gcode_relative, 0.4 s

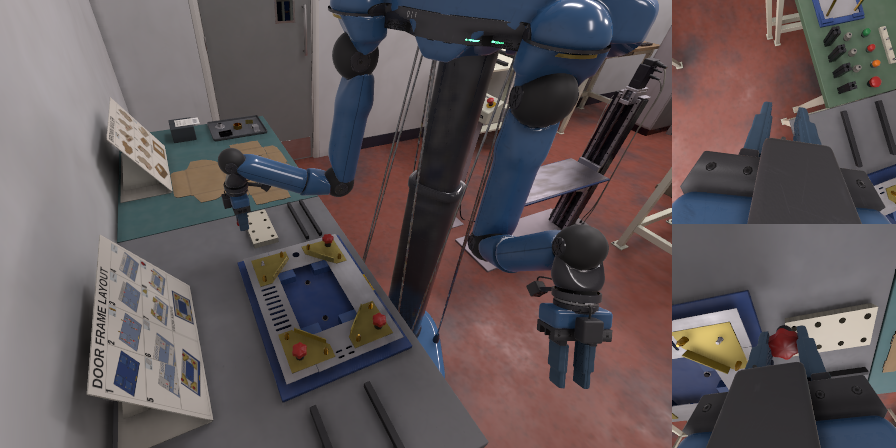R 320 -453 123, 0 -1 -100, -50 -86 1, 33. L 395 446 285, 48 33 -81, 57 -82 0, 30. Base. Camera 874 281 861, -64 -43 -64, -58 81 3

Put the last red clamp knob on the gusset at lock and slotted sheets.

T1 G91 G1 X34.1 Y94.3 Z-8.8 A0.0 B0.1 C-0.5 S23.1
